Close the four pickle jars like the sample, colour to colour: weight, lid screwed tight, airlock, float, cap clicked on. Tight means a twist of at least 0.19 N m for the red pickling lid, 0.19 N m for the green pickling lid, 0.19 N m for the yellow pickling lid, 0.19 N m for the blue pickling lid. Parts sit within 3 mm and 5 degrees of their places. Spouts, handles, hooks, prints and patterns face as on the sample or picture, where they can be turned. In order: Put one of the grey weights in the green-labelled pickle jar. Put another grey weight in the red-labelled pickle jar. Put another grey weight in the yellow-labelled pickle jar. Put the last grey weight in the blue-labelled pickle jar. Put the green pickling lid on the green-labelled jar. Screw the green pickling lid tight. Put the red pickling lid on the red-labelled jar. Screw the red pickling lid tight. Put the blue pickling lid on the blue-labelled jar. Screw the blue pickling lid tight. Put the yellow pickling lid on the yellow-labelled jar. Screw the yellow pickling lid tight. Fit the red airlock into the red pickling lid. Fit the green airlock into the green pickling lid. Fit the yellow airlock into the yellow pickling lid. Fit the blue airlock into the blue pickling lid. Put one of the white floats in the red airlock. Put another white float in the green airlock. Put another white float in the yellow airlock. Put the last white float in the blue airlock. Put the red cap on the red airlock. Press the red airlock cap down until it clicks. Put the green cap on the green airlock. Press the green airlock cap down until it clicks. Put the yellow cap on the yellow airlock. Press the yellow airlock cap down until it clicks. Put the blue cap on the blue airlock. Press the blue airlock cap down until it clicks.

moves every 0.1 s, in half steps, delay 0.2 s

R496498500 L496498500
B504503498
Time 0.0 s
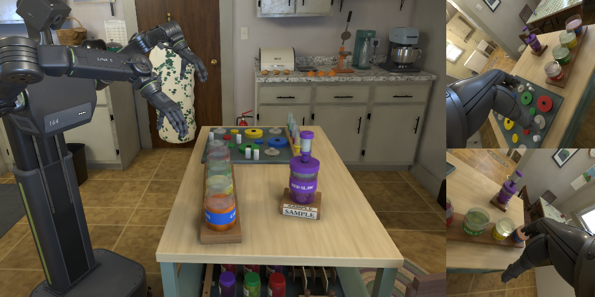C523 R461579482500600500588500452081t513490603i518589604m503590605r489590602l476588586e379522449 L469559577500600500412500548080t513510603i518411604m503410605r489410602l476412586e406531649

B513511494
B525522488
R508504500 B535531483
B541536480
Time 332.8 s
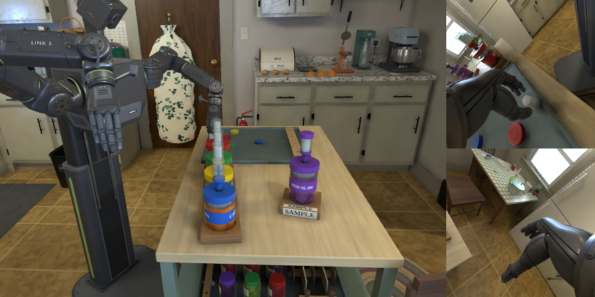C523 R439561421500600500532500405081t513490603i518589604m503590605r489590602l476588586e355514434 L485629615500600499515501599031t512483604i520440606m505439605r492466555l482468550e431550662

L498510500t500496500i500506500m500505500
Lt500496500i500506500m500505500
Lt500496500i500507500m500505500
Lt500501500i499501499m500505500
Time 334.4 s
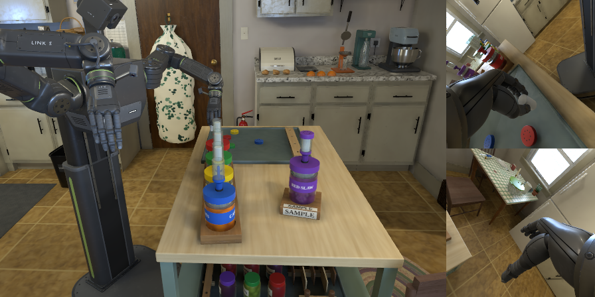C523 R439561421500600500532500405081t513490603i518589604m503590605r489590602l476588586e355514434 L486616612500600499513501599015t512477605i521450606m505449605r492466551l482467546e428548662

L533418379500492500500i498508497r500499498l500499498
L537436367500492500500t502488497i498509497
L541454359498492500500
L543464355498492500500
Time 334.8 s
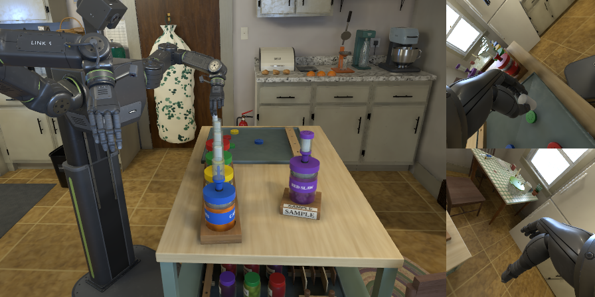C523 R439561421500600500532500405081t513490603i518589604m503590605r489590602l476588586e355514434 L491600594500600501508499600015t512476604i520449606m505449605r492465548l482466543e437545660

L542470353498492498500r500499499l500499499
L540472351498492498500
L540472351496492498500
L540472351496492498500
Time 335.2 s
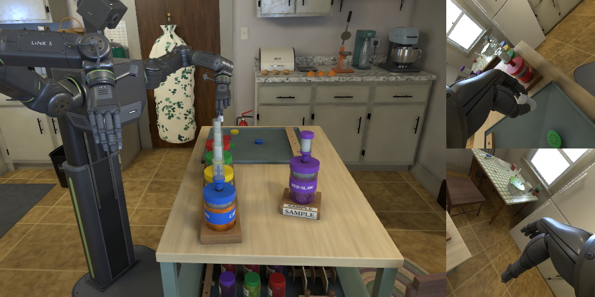C523 R439561421500600500532500405081t513490603i518589604m503590605r489590602l476588586e355514434 L497595575500600501505499600015t512477605i520449606m505449605r492465548l482465543e452548657

L540472351496492498500
L540472349498492498500e629544387
L536472349498492498500
L532470347498492498500
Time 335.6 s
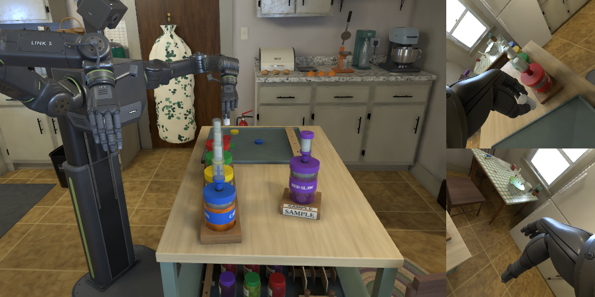C523 R439561421500600500532500405081t513490603i518589604m503590605r489590602l476588586e355514434 L503592553500600500501500600015t512477605i520449606m505449605r492464547l482465542e473555645

L526468347500492498500
L522468347500492498500
L516466348500492498500
L512466348498492498500
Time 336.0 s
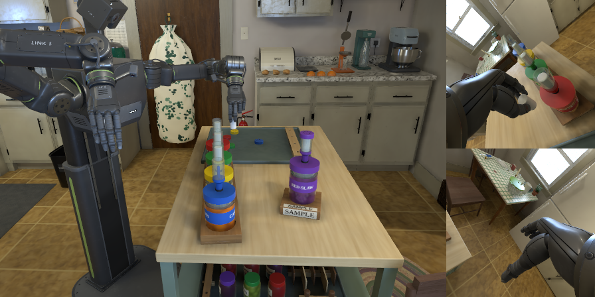C523 R439561421500600500532500405081t513490603i518589604m503590605r489590602l476588586e355514434 L508587530499600500497500600015t512477605i520449606m505449605r492464547l482465542e490560626

L504464348498492498500e544484349
L498464346498492498500e533468353
Re500498500 L490464348498492498500e521454355
L484462348498492498500t501487496m500504499e509450358
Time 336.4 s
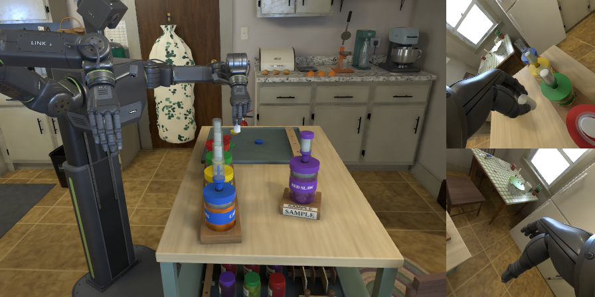C523 R439561421500600500532500405081t513490603i518589604m503590605r489590602l476588586e355514434 L510582507499600500493499600015t512477605i520449606m505449605r492464547l482465542e499560604

L478460350498492498500
L472458353
L465458355500494498500
L459458357500492498500
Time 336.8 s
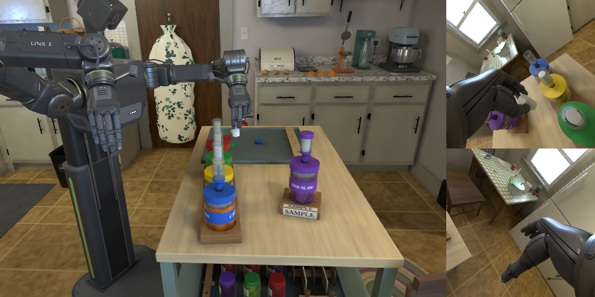C523 R439561421500600500532500405081t513490603i518589604m503590605r489590602l476588586e355514434 L508577484499600500489500599015t511476604i520449606m505448605r492464547l482465542e502554582

L453462357500492498500
L451468357498490498500
L453486363498490498500e431472362
L457506377
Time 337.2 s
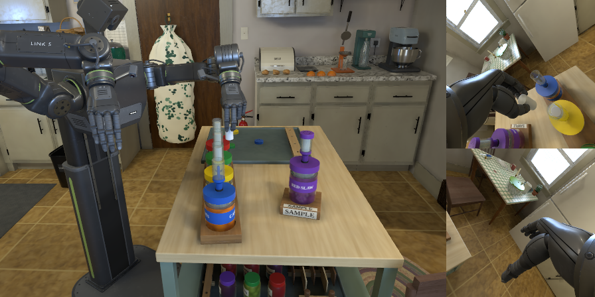C523 R439561421500600500532500405081t513490603i518589604m503590605r489590602l476588586e355514434 L502571462499600501485499599015t511476604i520449606m505448605r492464547l482465542e497548560

L468526413498494498500
L481538450
L492534480
hold
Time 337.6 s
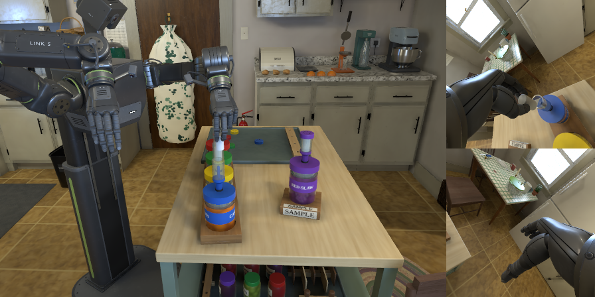C523 R439561420500600500532500405081t513490603i518589604m503590605r489590602l476588586e355514434 L496572444499600501482499598015t511476604i520449606m505448605r492464547l482465542e487545541

hold
hold
hold
hold
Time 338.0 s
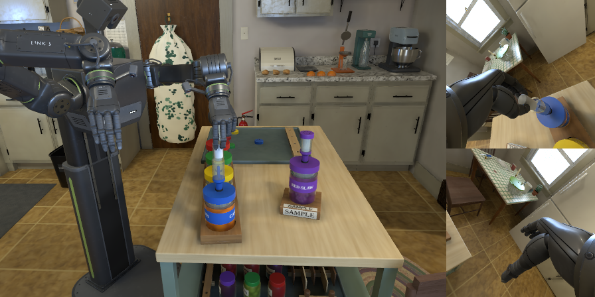C523 R439561421500600500532500405081t513490603i518589604m503590605r489590602l476588586e355513434 L496575443500600500481500598015t511476604i520449606m505448605r492464547l482465542e486547539

hold
L500498504
L500500504498500500500
L500502504494500502500
L500508506490500504500
L500514506490500506500
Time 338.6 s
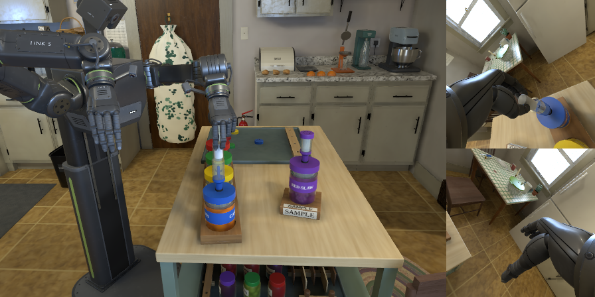C523 R439561421500600500532500405081t513490603i518589604m503590605r489590602l476588586e355514434 L496575443500600500481500598015t511476604i520449606m505448605r492464547l482465542e486547539

L498522506490500504500
L500530506
L498534504
L498536504
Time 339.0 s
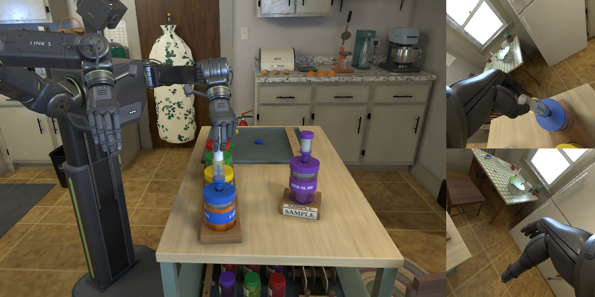C523 R439561421500600500532500405081t513490603i518589604m503590605r489590602l476588586e355514434 L496577443497600495481504598015t511476604i520449606m505448605r492464547l482465542e488550541

L498530504
hold
hold
Lt503488497m500505498
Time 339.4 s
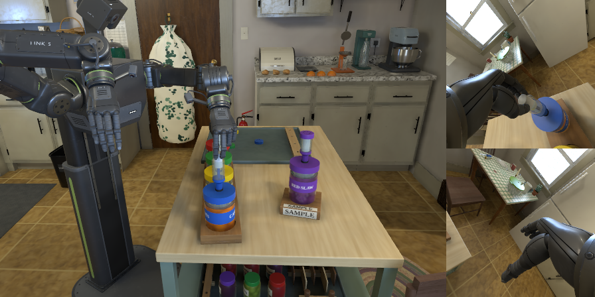C523 R439561421500600500532500405081t513490603i518589604m503590605r489590602l476588586e355514434 L496583443497600494481505598015t511476604i520449606m505448605r492464547l482465542e489553542

hold
hold
hold
hold
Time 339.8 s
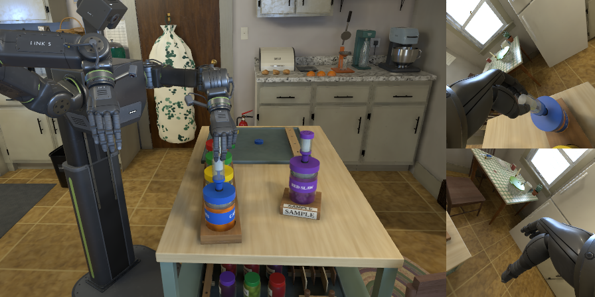C523 R439561421500600500532500405081t513490603i518589604m503590605r489590602l476588586e355514434 L496584443497600494481506598015t512476604i520449606m505449605r492464547l482465542e489554543

L500498506
hold
hold
hold
hold
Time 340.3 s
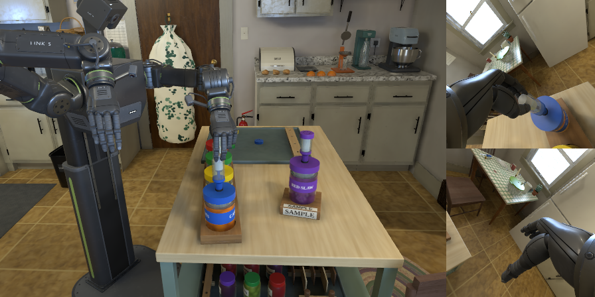C523 R439561421500600500532500405081t513490603i518589604m503590605r489590602l476588586e355514434 L496584443497600494481506598015t512477604i520449606m505449605r492464547l482465542e489554543

L498498504500502500500t501493499i499504499m500502499
L498498504500504500500t500501500i500501500m500501500
Li500499500m500499500
Lt500501500i500498500m500498500
Lt500501500i500497500m500497500
